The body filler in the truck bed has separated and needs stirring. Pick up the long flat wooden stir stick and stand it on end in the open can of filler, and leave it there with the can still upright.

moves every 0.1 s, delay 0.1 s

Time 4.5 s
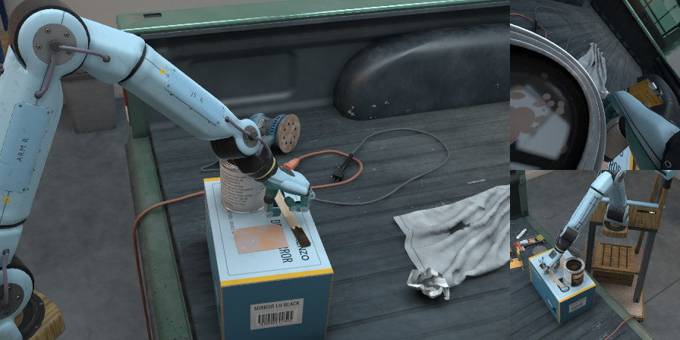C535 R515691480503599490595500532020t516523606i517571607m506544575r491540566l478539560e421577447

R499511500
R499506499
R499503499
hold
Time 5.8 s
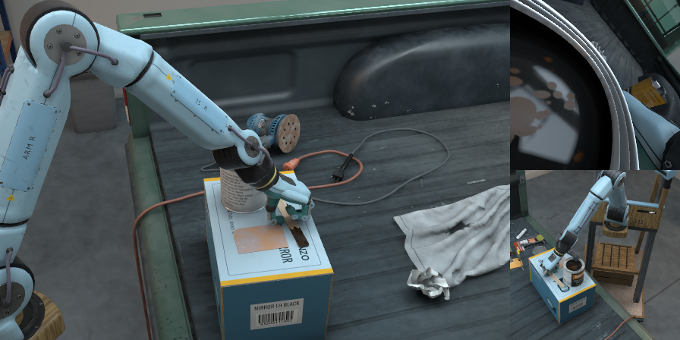C535 R515694480503599490595500532010t517529606i518564607m506544575r491540566l478539560e422578449

Rt500503500
Rt500501500i500500501
Rt500501499i500498499m500500499l501501499
Rt501503498i501495498m500500497r500500497l501501498
Rt500505498i501494498l501500497
R499499499m500500497r500500497l500500497
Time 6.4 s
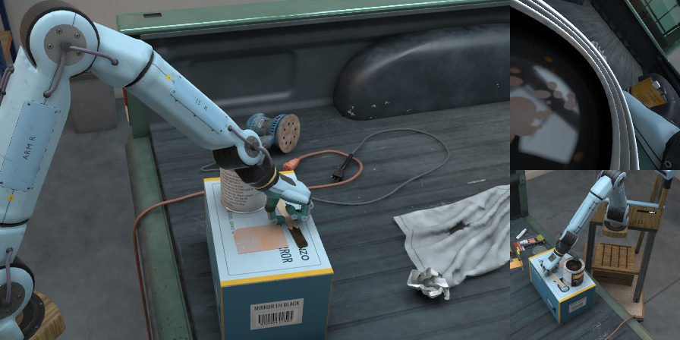C535 R515695480503599490595500532008t518530606i518563607m506544572r491540564l479539558e422578449

R499497497t500506498i501493498m500500497r500500497
R501495492m500500497l500500498
R504495486m500500497r499500497l501501498
R507495477
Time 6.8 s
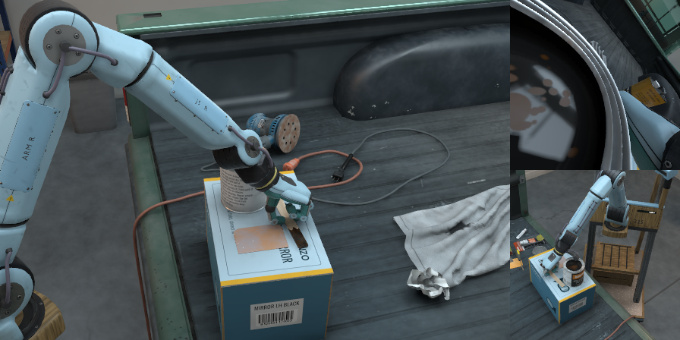C535 R516694478503599490595500532008t517530607i518562608m506544568r490540561l479540555e422578447

R510497469m500500497r500500497l500501498
R511498464
R511499464m500500497r500501498l500500498
R510500468
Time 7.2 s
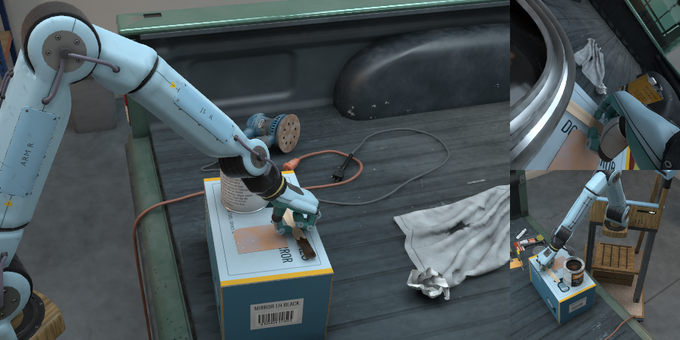C535 R520693468503599490595500532008t517530607i518562608m506544565r490540558l479541553e426577440

R507501475
R505502482m500501498r500501499l500501499
R502503489
R501502494
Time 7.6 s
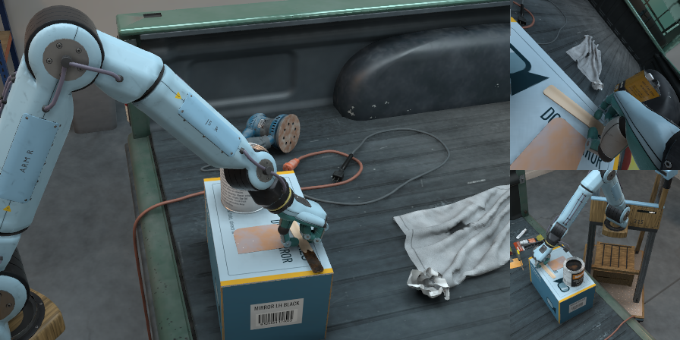C535 R522694461503599490595500532009t517530607i518562608m506545563r490542557l478541551e428577436

Rr499501499
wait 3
Rt500503498i500497498
Rt501500500i500499500
Rt500499500i500501500
hold
Rt500498500i500502500
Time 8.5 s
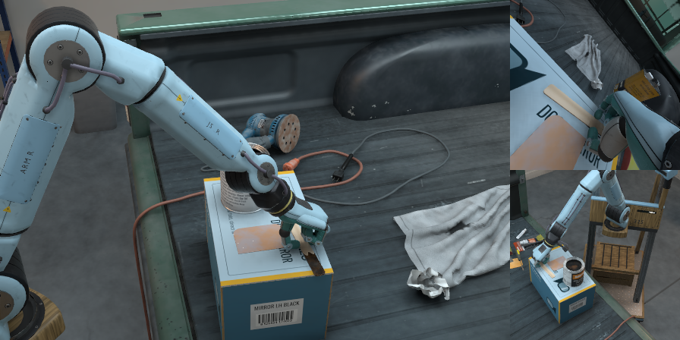C535 R522694461503599490595500532010t518529607i518563607m506545562r490542556l478541551e429577435

Rt500498500
Rt499494502i499507501m500500501r500500501
Rt499491501i499510501m500499505r501498503l501498503
Rt499491501i498510501m500498507r500498506l501498505
Rt500494499i499507500m500498508r500499504l500499504
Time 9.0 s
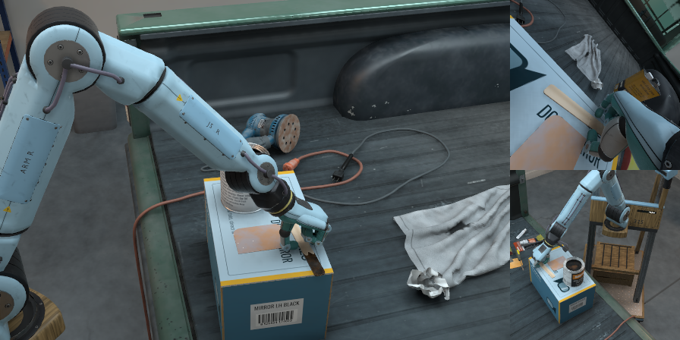C535 R522694461503599490595500532020t517522607i517570607m506544566r490541558l479540553e429577435

R499498501t500497499i499505500m500500506r500500503l500500502
R498494503t500500499i500501500m500501505r500500505l500500504
R495490511t500505499i501496500m500501502r500500503l501500503
R492488522501500500500t500507499i501492499m500500497r500501499l501500500
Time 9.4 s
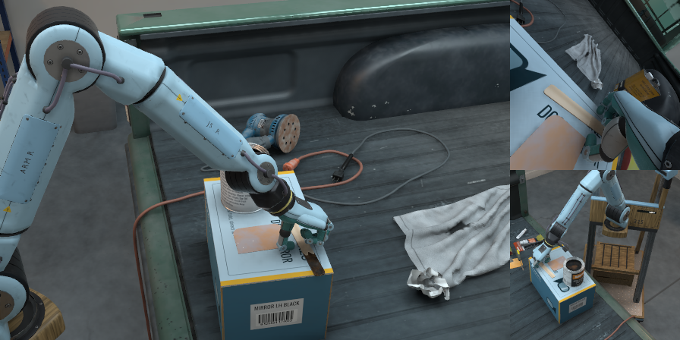C535 R522694461503599490595500532025t517518606i516575607m506543573r490540563l478539557e428577435

R488489532t501507499i501493498m500500497r500500497l501500497
R485492539502501500500t500499501i500501501m500500502r500500502l500500501
R485496541t500497501i500502501m500500503
R486500538t500498501i500503502r500500502l500500502
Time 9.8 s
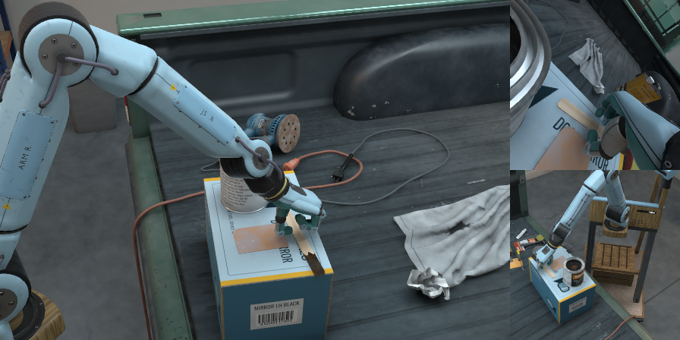C535 R518691472503600491595500531017t517524606i517569607m506543573r490540564l479539558e423576441

R489504530501501500500i499501500r500500501l500500501
R492507521
R495509513
R497510506
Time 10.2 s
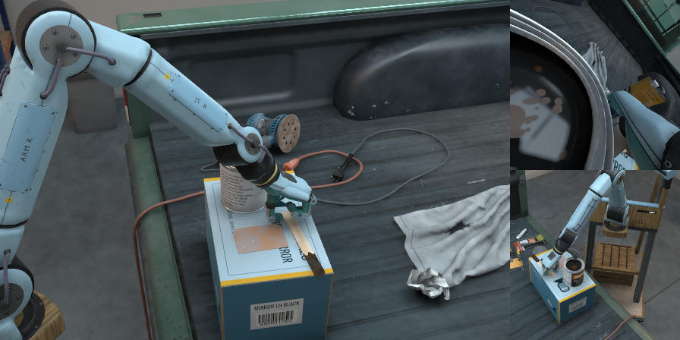C535 R515693481503600492595500530019t517523607i517571607m506543574r490540566l479539559e422578448

R498508502
hold
hold
Ri500501501
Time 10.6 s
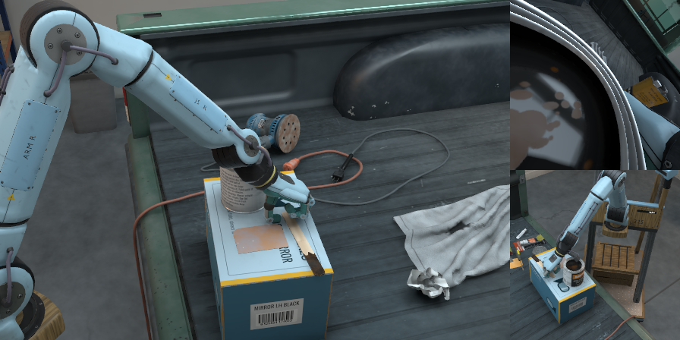C535 R515695482503600493595499530019t516523606i517571607m506543574r490540566l479539559e422579450

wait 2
Rt501503500i500498501
Rt501505500i500496501
hold
Ri500496501
Ri500496501
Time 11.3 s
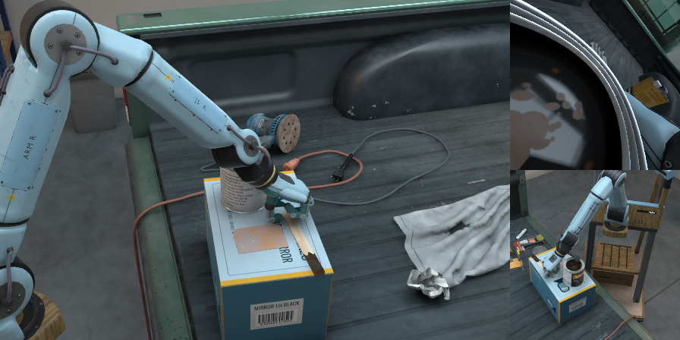C535 R515695483503600493595499530012t517528606i517567607m506543574r490540566l479539559e422579450

Rt500501500i500496501
Rt500502500i500496501
Rt500503500i500496501
Rt500503500i500496501
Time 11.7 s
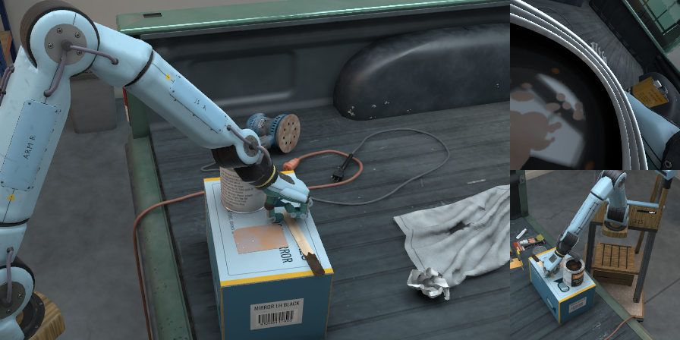C535 R515695483503600493595499530008t517530606i518563607m506543574r490540566l479539559e422579450

Rt500499500i500500501
Rt500502499i500498499m500500499r500500499l500500499
Rt501504498i501496498m500500497r500500497l500500497
R498501499t501503499i501497499
R498497499t501504499i501495499m500500497r500500497l501501497
R499493499500500501500m500500497r500500497
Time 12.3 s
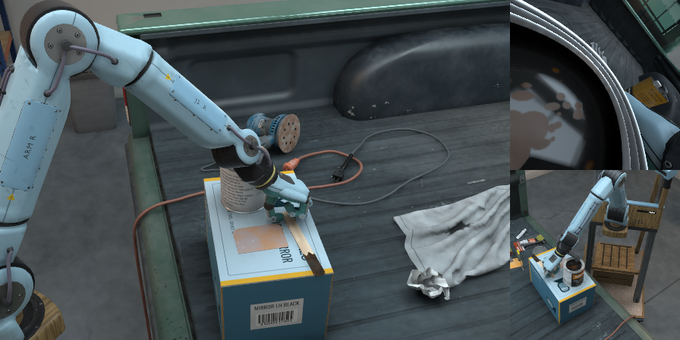C535 R515695483503600493595499530008t518530606i518563607m506544571r490540563l478540556e422579450

R499488499501500501500t500505498i500494498m500500497r500500497l501501498
R501482499505501502500t500506497i501493497m500500497r500500497l500500498
R503478498509502503500
R507473498514505504500m500500497r500501497l500500498
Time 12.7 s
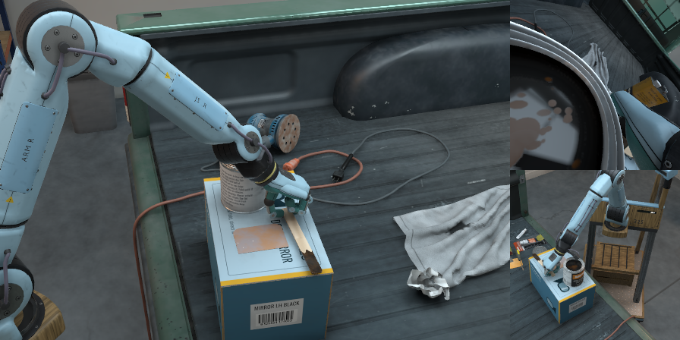C535 R515690483501600497596500529008t518530607i518563608m506544567r490540559l479540554e423577443

R511469497518507504500
R515465496521509504500
R518464494522511504500m500501498r499501499l500501499
R520465492522513503500
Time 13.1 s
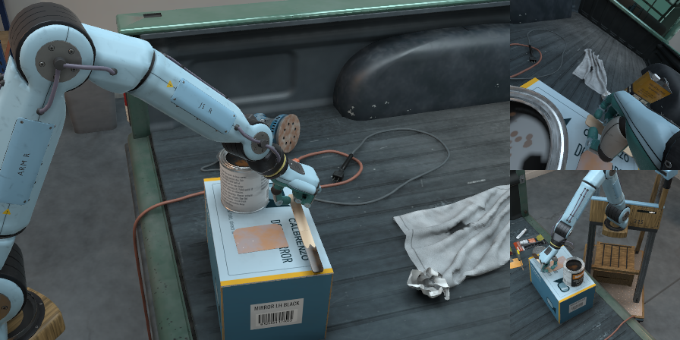C535 R519680482496598518598500520008t518530607i518563608m506544564r490541557l478541552e426574428

R521467490522514503500
R520470488521515502500m500501499r500501499l500501499
R520472486521516501500
R519473485521517500500
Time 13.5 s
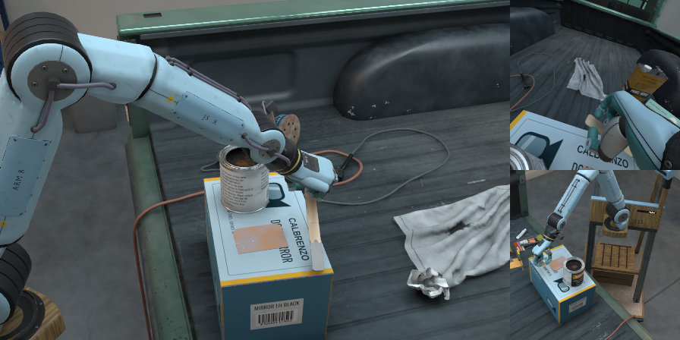C535 R526670480499591541600500504009t518530607i518563608m506545563r490542556l478542551e428574417

R519475483520517499500
R517476481519518498500
R515478479519518497500
R513479478518518496500
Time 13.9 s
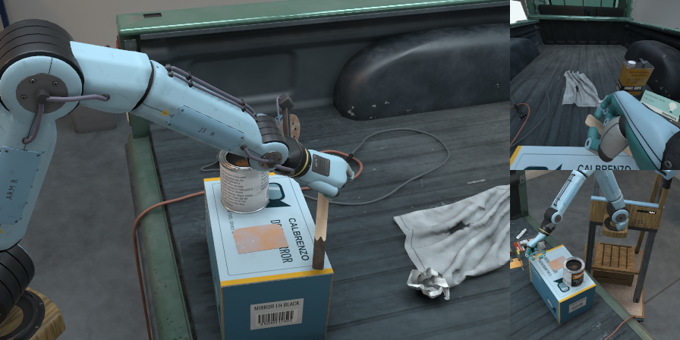C535 R533662475510580559599500484009t518530607i518563608m506545563r490543556l478542551e427574410

R511482477518519495500
R508483477517519494500
R505484476517519494500e489496495
R503485475516519493500e488495499
